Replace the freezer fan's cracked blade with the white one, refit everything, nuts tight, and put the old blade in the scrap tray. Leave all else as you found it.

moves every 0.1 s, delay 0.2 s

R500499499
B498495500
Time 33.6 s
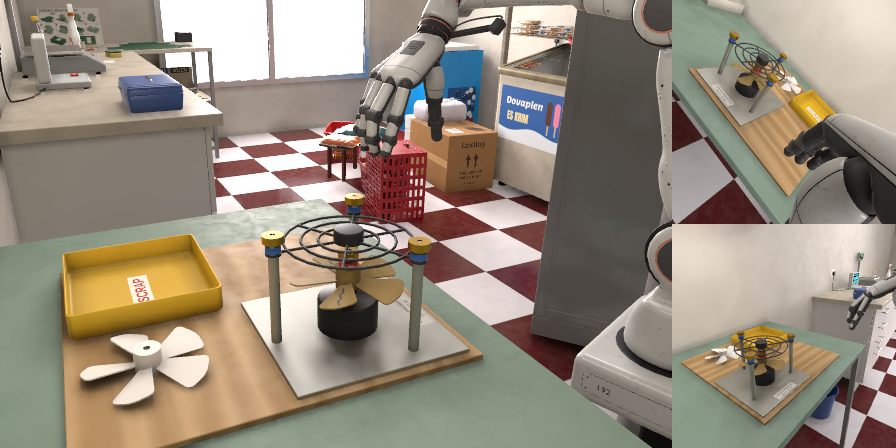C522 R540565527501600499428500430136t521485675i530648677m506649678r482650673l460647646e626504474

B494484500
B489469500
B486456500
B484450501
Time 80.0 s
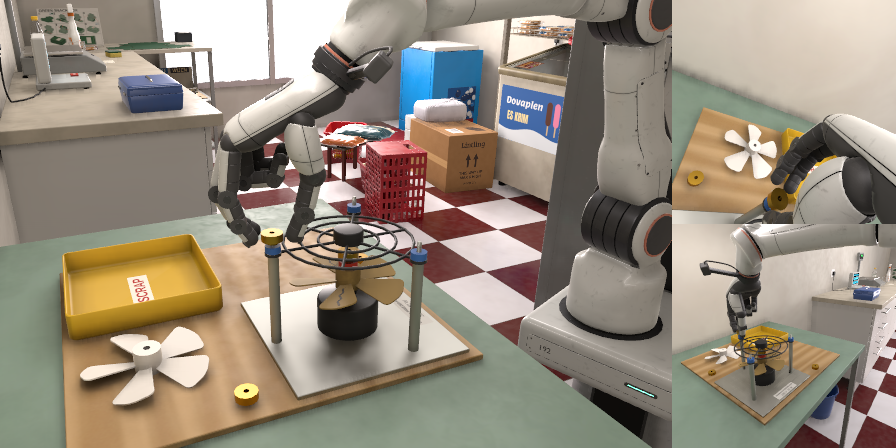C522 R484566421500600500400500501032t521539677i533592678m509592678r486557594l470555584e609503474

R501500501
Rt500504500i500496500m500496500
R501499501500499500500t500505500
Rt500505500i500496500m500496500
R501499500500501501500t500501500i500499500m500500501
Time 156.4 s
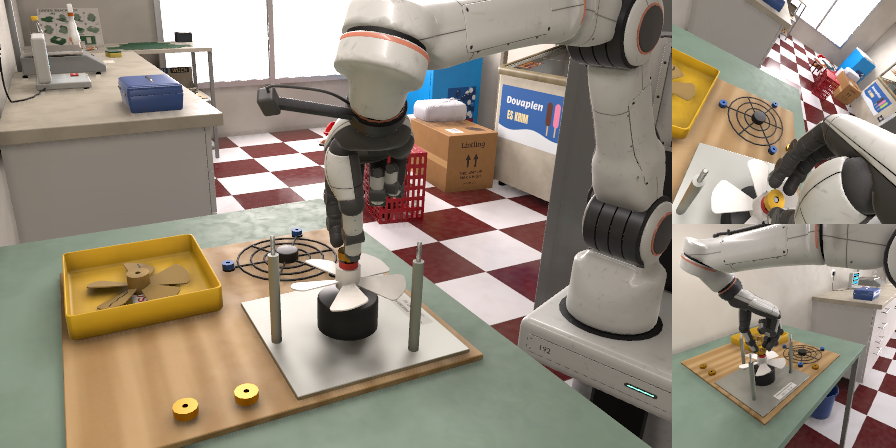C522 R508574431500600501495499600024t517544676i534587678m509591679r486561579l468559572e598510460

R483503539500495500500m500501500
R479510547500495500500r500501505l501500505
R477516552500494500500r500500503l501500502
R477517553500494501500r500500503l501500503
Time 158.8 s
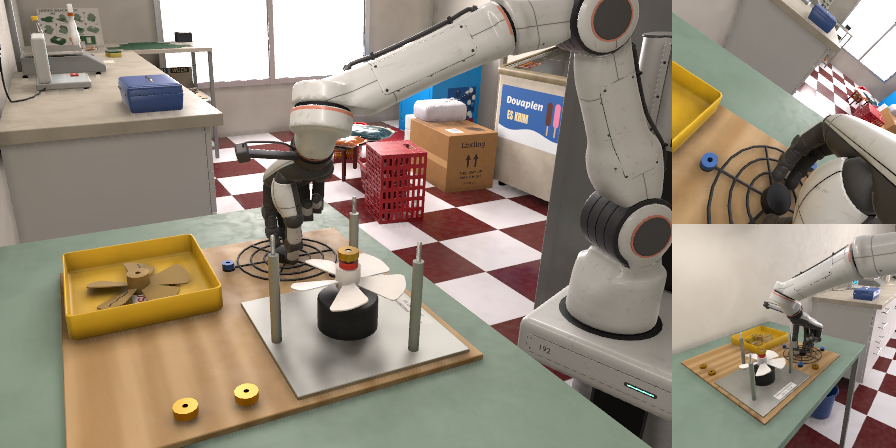C522 R483602487500600500467500594040t521536676i533597678m509597678r486557593l470556585e596507477

Rt500497500i500495500m500501500
Rt502514496i499494498m500493497r500500499l500500499
Rt503530491i498487496m499485494r500500496l500500496
R501499500t503534489i498487495m499485494l501501496
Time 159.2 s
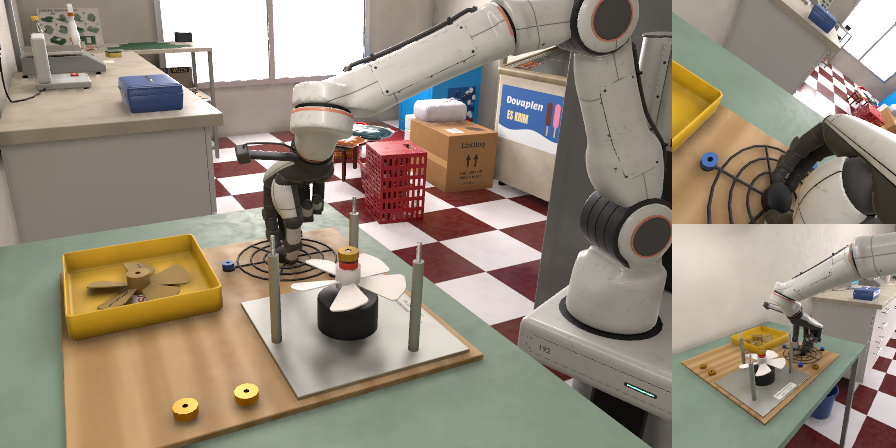C522 R483602487500600500467500594034t521539676i534593678m509595678r486557593l470556585e596507477

R501495500t503529491i498488496m499487495r500500496l501501496
R501489500i498487496r500500496l501501496
R500478500t503528491m500486495r500500496
R501469500t502525492i499488497m500487496r500501496l500501497
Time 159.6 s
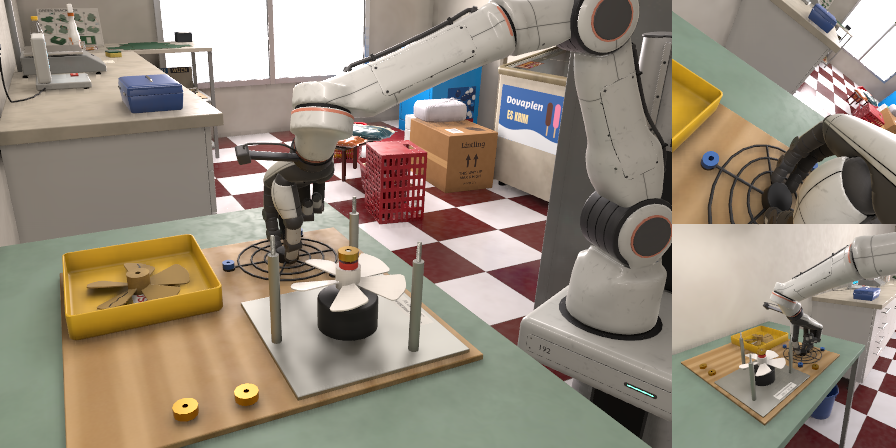C522 R483602487500600500467500594029t521542676i533592677m508593677r486557589l470557580e597507477

R502460499t502526492r500501496l500501497
R503455497t503529490i498486496m499485494r500501496l500501497
R503454494t503531489i498485495r499501497l500501497
R504457492t503532489i497484495m500483493r499502498
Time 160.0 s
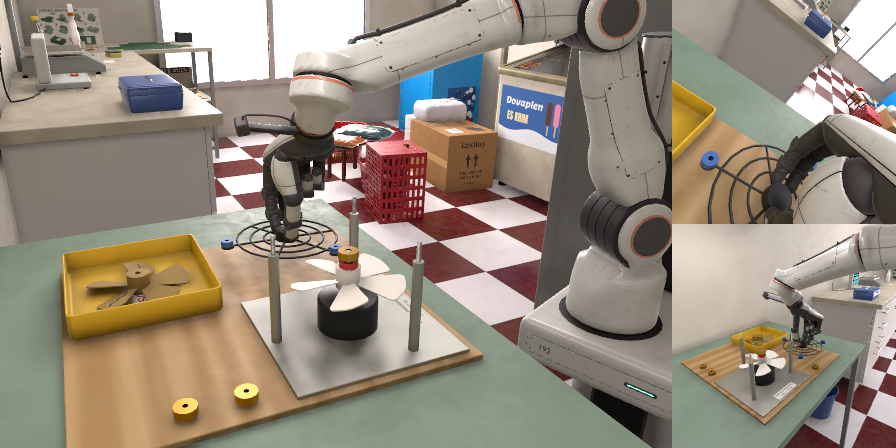C522 R484590487500600500467500594029t521542676i534592678m509593678r486557584l470558576e599506478

R505461490t503531490m500484494r499502498l500501498
R507466488t503530490i498485496
R508472486t502529490i498486496r500502499
R508475484t502527491m500485495r500502499
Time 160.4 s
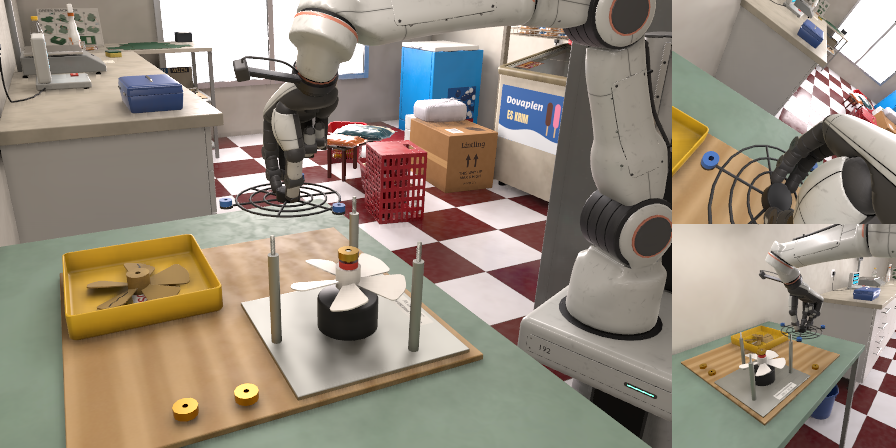C522 R485572484500600500467500594029t521542676i534592677m509593677r486559581l469559573e602505478

R509479481t502526492i498488496m500486495
R510484479t502525492
R511489477t502523493i498489497m499487495
R512492474
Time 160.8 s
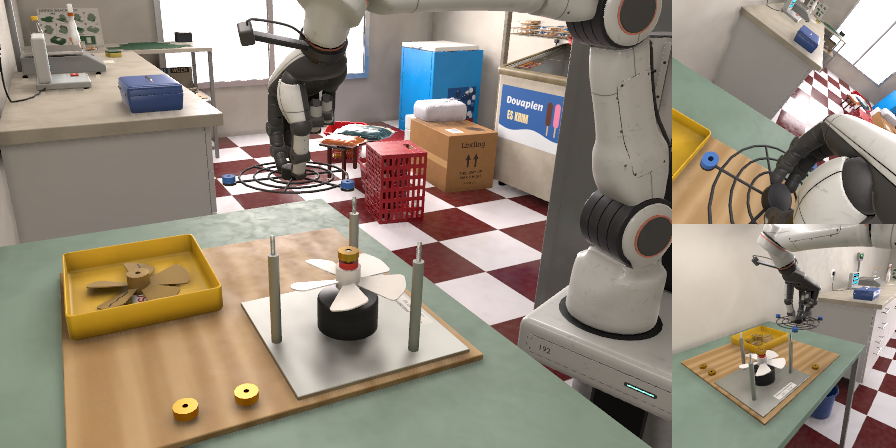C522 R488561476500600500467500594029t521542676i534592678m509593678r486561579l469559572e604505476

R515496469
R518499464t502522493
R520500458t502522494
R521500455500499499500
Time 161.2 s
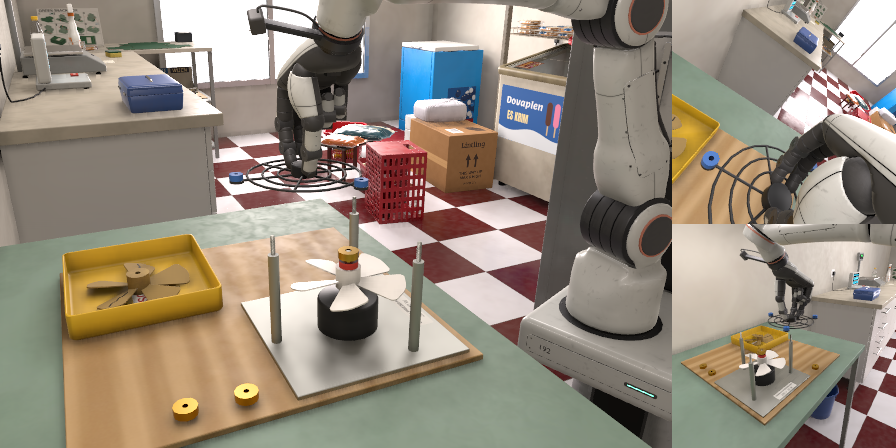C522 R494558463500600500467500594029t521542676i534592678m508593678r486561579l469559572e605504473

R522501454
R521501455
R518502462
R514504470
